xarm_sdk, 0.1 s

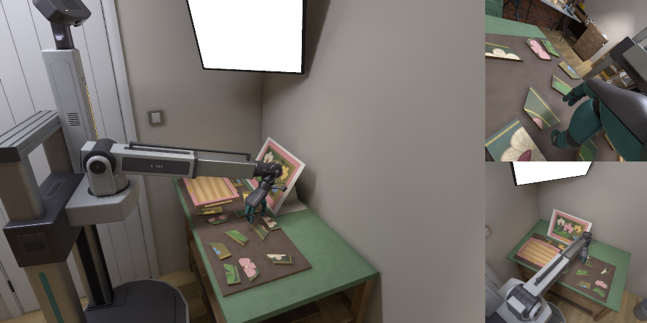R 656 -50 74, 0 0 -100, -89 -46 0, 60, tips 15 10 122, 24 85 123, 6 85 123, -9 31 78, -18 32 70. Base. Camera 378 -1110 868, 18 89 -42, 98 -20 0
arm.set_servo_cartesian([656.4, -50.2, 74.3, -179.9, 0.0, -62.8])
arm.set_gripper_position(547)
arm.move_thumb(15.2, 10.2, 122.2)
arm.move_index(24.1, 85.3, 123.4)
arm.move_middle(6.4, 85.0, 123.0)
arm.move_ring(-8.8, 31.4, 78.4)
arm.move_little(-18.3, 32.1, 70.3)
base.move(0.0, 0.0, 0.0)

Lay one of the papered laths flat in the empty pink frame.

arm.set_servo_cartesian([665.3, -71.4, 74.2, -179.9, -0.1, -70.3])
arm.set_gripper_position(549)
arm.move_index(24.0, 85.3, 123.5)
arm.move_middle(6.3, 84.7, 123.1)
arm.move_ring(-8.8, 31.2, 77.7)
arm.move_little(-17.5, 32.8, 70.8)
base.move(0.0, -0.3, 0.0)
